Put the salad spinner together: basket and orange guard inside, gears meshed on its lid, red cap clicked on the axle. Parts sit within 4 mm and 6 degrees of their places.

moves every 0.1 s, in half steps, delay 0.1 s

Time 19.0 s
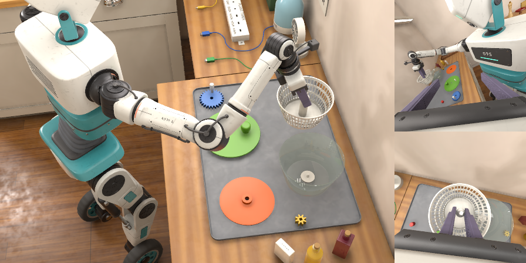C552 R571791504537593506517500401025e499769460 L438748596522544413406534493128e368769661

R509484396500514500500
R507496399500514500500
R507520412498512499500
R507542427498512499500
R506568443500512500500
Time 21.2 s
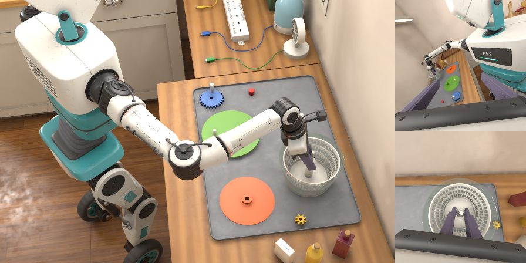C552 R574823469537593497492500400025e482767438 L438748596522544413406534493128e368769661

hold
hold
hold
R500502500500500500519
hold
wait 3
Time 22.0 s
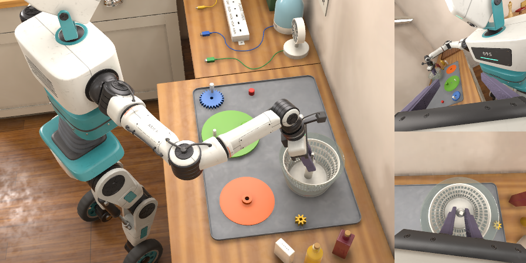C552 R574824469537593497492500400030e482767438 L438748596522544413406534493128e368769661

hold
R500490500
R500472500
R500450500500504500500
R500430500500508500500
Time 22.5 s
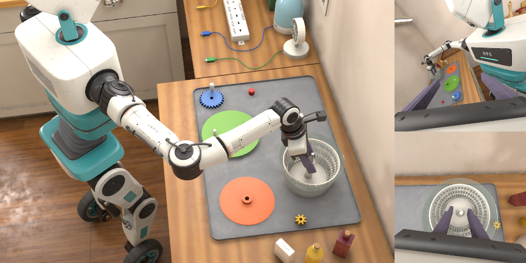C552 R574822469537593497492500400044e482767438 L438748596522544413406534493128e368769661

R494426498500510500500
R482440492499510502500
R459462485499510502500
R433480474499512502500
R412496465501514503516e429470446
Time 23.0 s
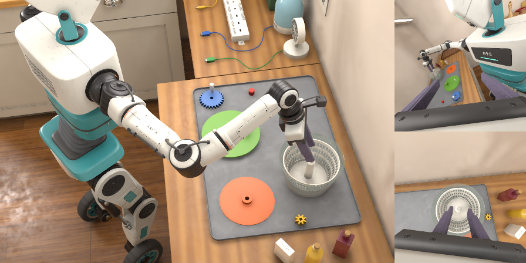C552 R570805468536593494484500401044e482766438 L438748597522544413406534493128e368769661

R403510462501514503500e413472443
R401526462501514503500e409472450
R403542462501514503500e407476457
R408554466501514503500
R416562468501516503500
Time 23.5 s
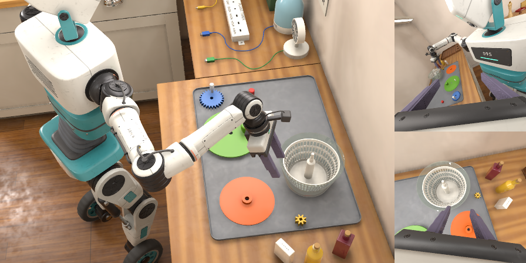C552 R544810457535593489471500404060e459758423 L438748596522544413406534493128e368769661

R423570471501516504500
R435574475501514504500
R453568483501510503500
R476552490e486504498
R490532497
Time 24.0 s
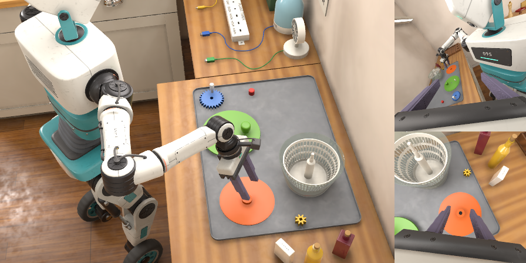C552 R525828450532594485458500409060e442754419 L438748596522544413406534493128e368769661

hold
R500502500
hold
hold
R500510500500502500488
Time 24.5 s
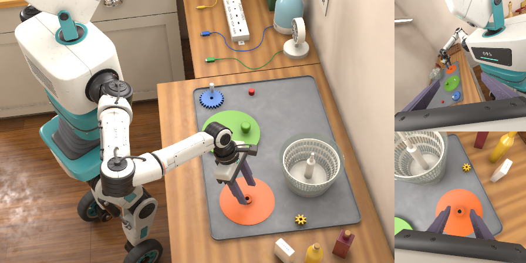C552 R524832450531594485458500409060e441755419 L438748596522544413406534493128e368769661

R503520499
R503530499
R502532501
R500528500
R500520500
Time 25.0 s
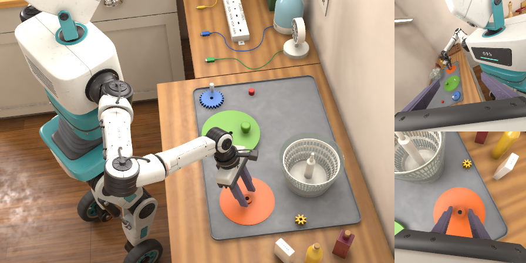C552 R524839450531594485457500410048e443755419 L438748596522544413406534493128e368769661

hold
R500502500
hold
R500500500500500500460
R500500500500500500460
R500500500500500500460
R500500500500500500460
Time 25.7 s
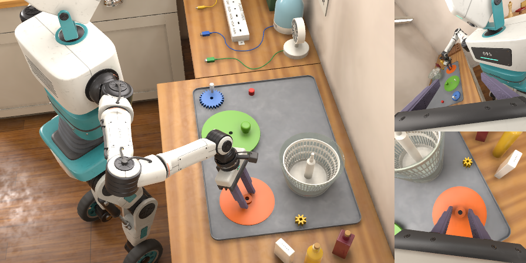C552 R524841450531594485457500410043e444755420 L438748596522544413406534493128e368769661

R500500500500500500490
R500500500500500500490
R500500500500500500490
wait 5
R500482500
R500462500500498500500
R500434500500494500500e480498498
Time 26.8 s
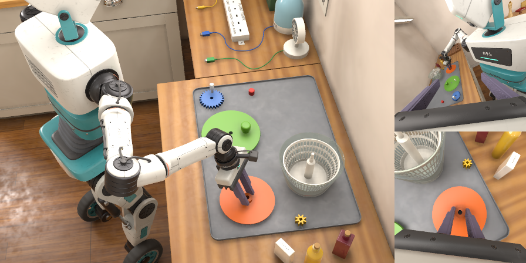C552 R524838450531594485457500410031e444755419 L438748596522544413406534493128e368769661

R500412500500492500500e478500497
R506400502500492500500e488498498
R513398506500490500500e504496501
R526408511499490502500
R541424515500492500500
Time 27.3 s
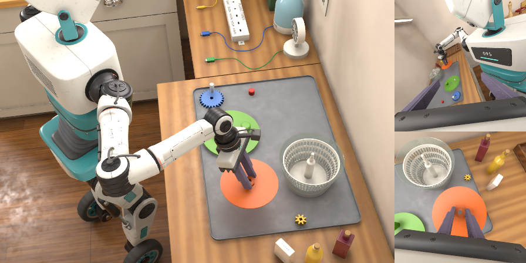C552 R526813450533594488465500406031e440754419 L438748596522544413406534493128e368769661

R562448524500492500500
R579466530500490500500
R592480534498490499500
R600488536499490497500
R603494540499490496500
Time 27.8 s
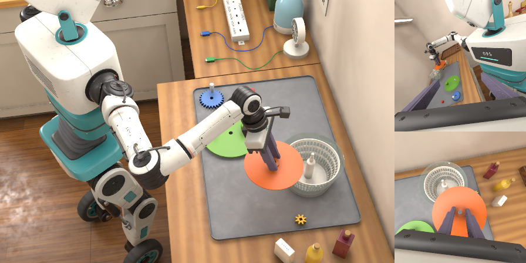C552 R546802458532594491474500404031e460755424 L438748596523544413406534493128e368769661

R601498539499490496500
R596504535499492497500
R586510532499492497500
R560516522
R534516511
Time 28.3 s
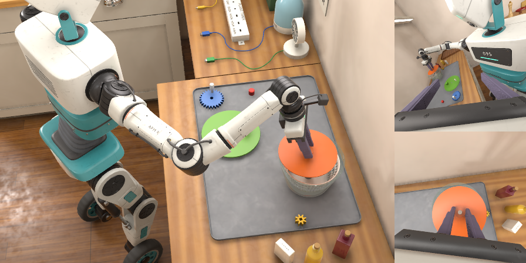C552 R571803468533594495482500402031e485767440 L438748596523545413406534493128e368769661

R516508503
hold
hold
R500500500500498500500
hold
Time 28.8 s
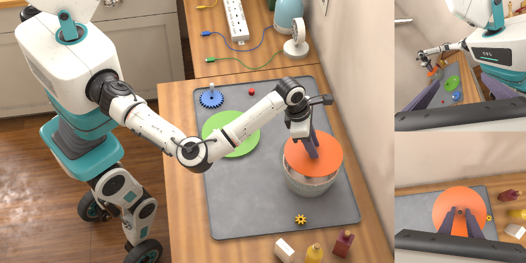C552 R574805469534594494482500402031e488769444 L438748596522544413406534493128e368769661

hold
R498502499
R498506499
R500514500
R500520500
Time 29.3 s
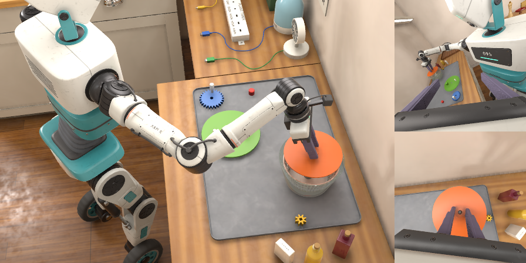C552 R574806469534594494483500402031e487769443 L438748596522544413406534493128e368769661

R500522500
R500522500
R500522500
R500524500
R500524500
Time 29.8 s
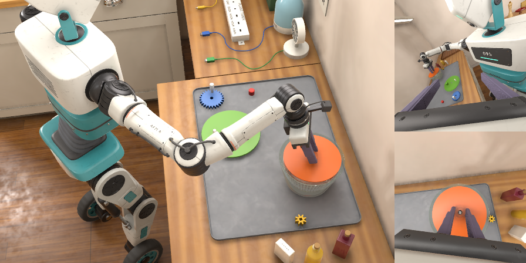C552 R574813469534594494483500402031e486769442 L438748596522544413406534493128e368769661

R500520500
R498512499
R499504502
hold
hold
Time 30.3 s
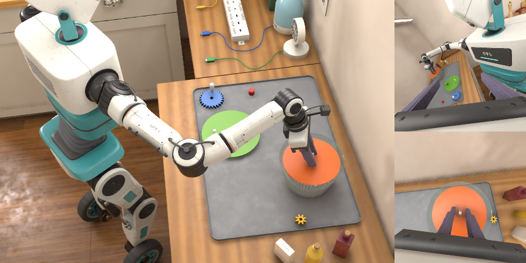C552 R574816469534594494483500402031e485768440 L438748596522544413406534493128e368769661

R500502500500500500519
hold
hold
hold
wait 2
R500496500
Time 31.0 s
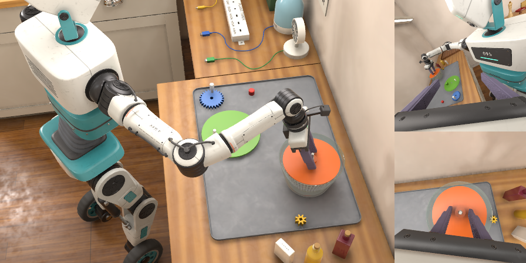C552 R574817469534594494483500402050e485768440 L438748596522544413406534493128e368769661

R500482500
R497464503500498500500
R490446511500494500500
R481436521500490500500
R466450533500488500500
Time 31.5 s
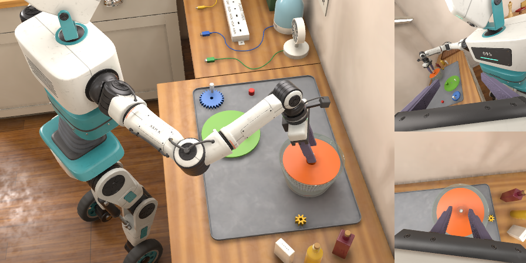C552 R572807471535594495486500401050e486768441 L438748596522544413406534493128e368769661

R453472548500488500500
R440498561499488502500
R431516570499484502511
R428530573501484503500
R428538573501484503500
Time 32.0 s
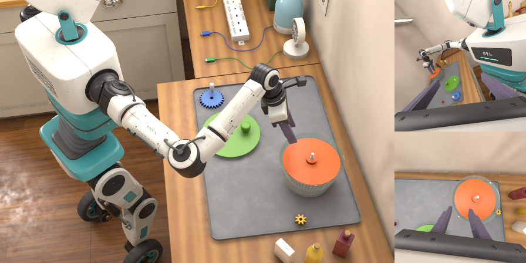C552 R557804486535594499499499400050e483766438 L438748596522544413406534493128e368769661

R428542573502484501500
R428544573502482501500
R430546572501482503500
R431548570501484503500
R436548568501484503500
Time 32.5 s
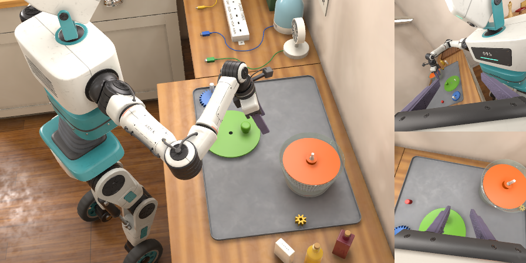C552 R537816506535594505514499401061e480764436 L438748596522544413406534493128e368769661

R443548559501486503500
R459542541502490501500
R478534522
R491518510
hold
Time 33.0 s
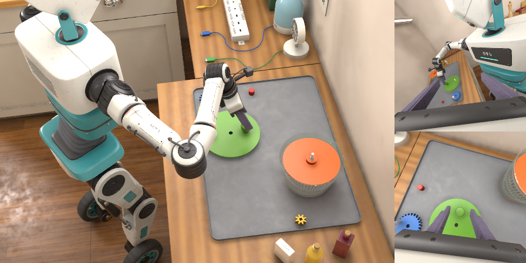C552 R526827517534594508523500403061e484768439 L438748596522544413406534493128e368769661

hold
hold
R501512498500500500488
R503526497
R503538497
R503544497
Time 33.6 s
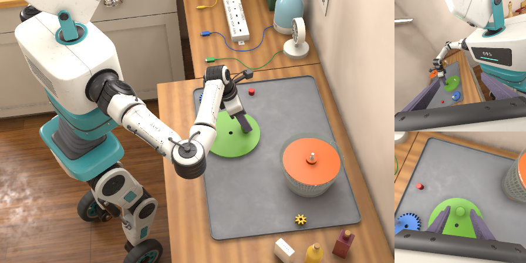C552 R526830517533594508523500403060e484768439 L438748596522544413406534493128e368769661

R501538498
R500524500
hold
R500504500
hold
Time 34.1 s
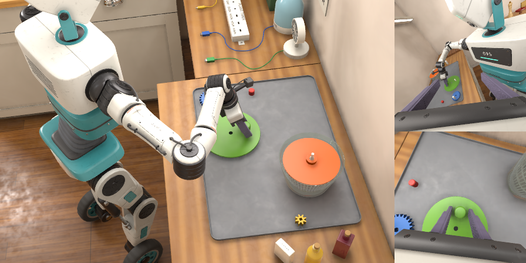C552 R527838517534594508523500403049e484769439 L438748596522544413406534493128e368769661

R500500500500500500460
R500498500500500500460
R500498500500500500460
R500500500
R500500500500500500460
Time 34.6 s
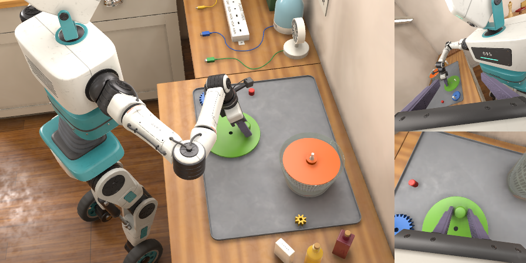C552 R527838517534594508523500403034e484769439 L438748596522544413406534493128e368769661

R500500500500500500490
R500500500500500500490
R500500500500500500490
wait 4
R503484497
R509462492
R520436483499506502500
R531418474500510500500
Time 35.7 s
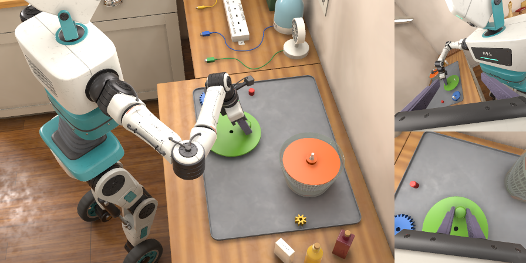C552 R527834516534594508523500403033e483767439 L438748596522544413406534493128e368769661

R538410466500512500500
R545410460500512500500
R550414455498512499500
R556422451498512499500
R566434446500512500500
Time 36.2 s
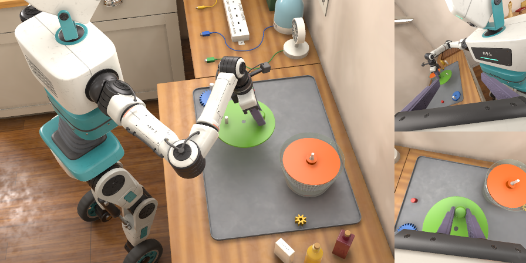C552 R539811506534594505513500401033e483766438 L438748596522544413406534493128e368769661

R572448439501512498500
R578462435499512497500
R583472432499512497500
R585484431499514497500
R586494429499514497500
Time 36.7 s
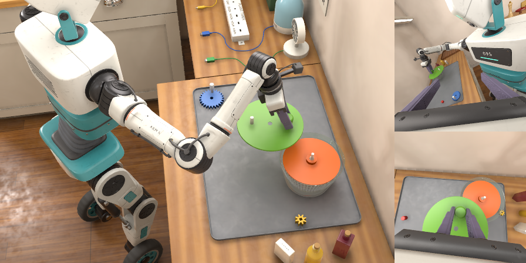C552 R559797490534594502502501400033e487769443 L438748596523544413406534493128e368769661

R586500429499512497500
R584502430497512497500
R575514438497512497500
R563524449497512497500
R543530465
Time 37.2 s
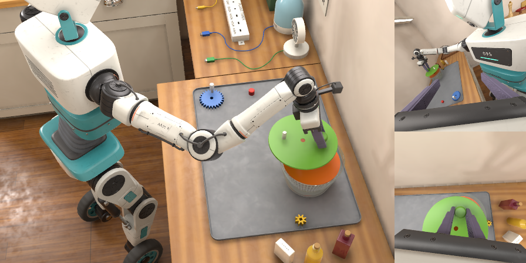C552 R581798471533594498491501400033e495772454 L438748596523544413406534493128e368769661

R523530482
R509520492
hold
hold
hold
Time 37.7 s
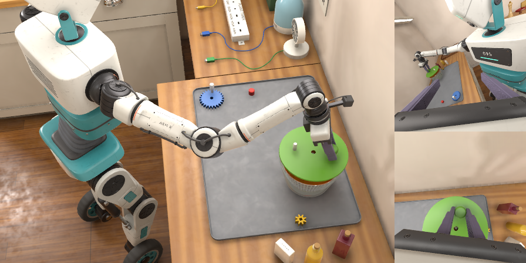C552 R587804466535594496487500401033e496773456 L438748596522544413406534493128e368769661

R498502499
R497506501
R497510501
R498516499
R500518500
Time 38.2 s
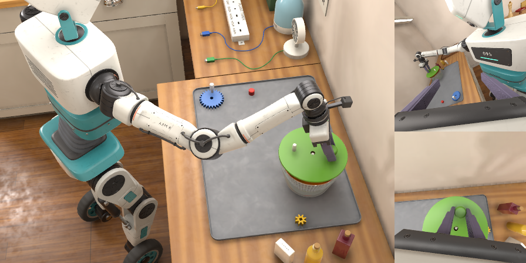C552 R586806466535594496487500401033e496773455 L438748596522544413406534493128e368769661

R500518500
R500518500
R500518500
hold
R498502499
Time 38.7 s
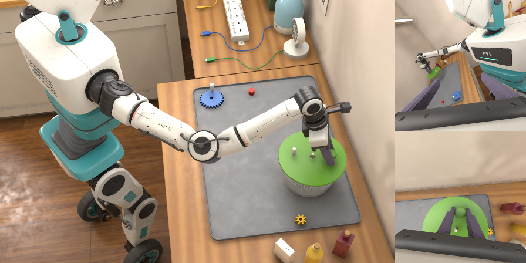C552 R587811466535594496487500401033e495774453 L438748596522544413406534493128e368769661

hold
hold
R500500500500500500519
hold
hold
hold
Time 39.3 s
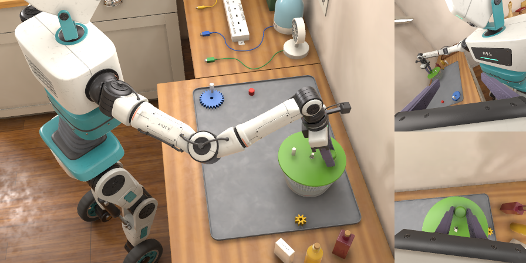C552 R586811466535594496487500401049e494774453 L438748596522544413406534493128e368769661

R499498502
R499482502500502500500
R500464500501506503500
R496450492501516503500
R490448484501526503500
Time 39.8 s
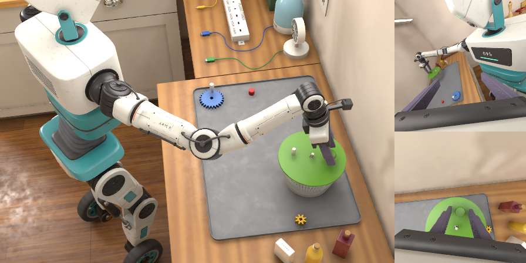C552 R586806466534594495484501401052e496773455 L438748596522544413406534493128e368769661

R478464465501532503500
R466486449503534503500
R459506438503536503500
R458516436503538505508
R458520436503538505500
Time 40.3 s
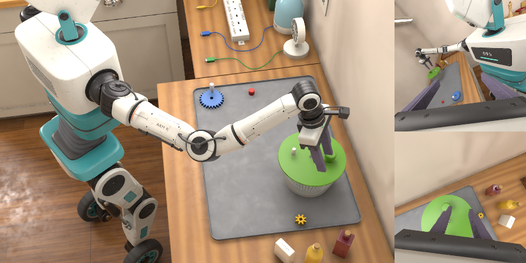C552 R578801454529595488453502412052e494771452 L438748596522544413406534493128e368769661

R458522436503536505500
R458524436503536505500
R459526438505538504500
R462534443505538504500
R465544451503536503500
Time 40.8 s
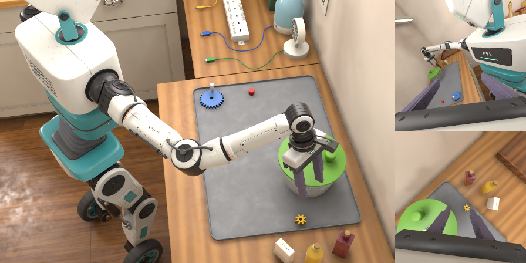C552 R567807436519596482425503434060e485767440 L438748596522544413406534493128e368769661

R479558468503536505500
R490570484503536505500
R497578497503536505500
R500576500503534503500
R500562500504524501500
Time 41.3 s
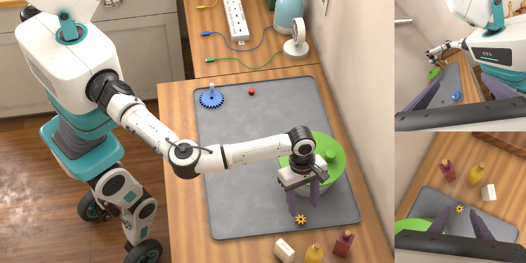C552 R563825430508598480407500464060e482766438 L438748596522544413406534493128e368769661

R500544500502512501500
R500522500
hold
hold
hold
R502508501500500500481
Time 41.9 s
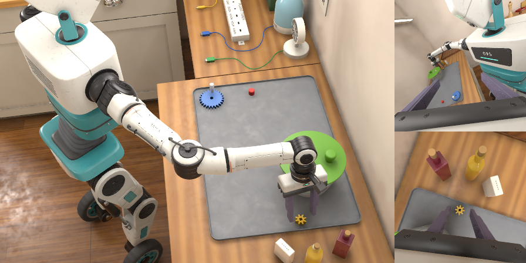C552 R563834430506598480404500472060e484768439 L438748596522544413406534493128e368769661

R502520501
R502530501
R502532501
R499528502
R500520500
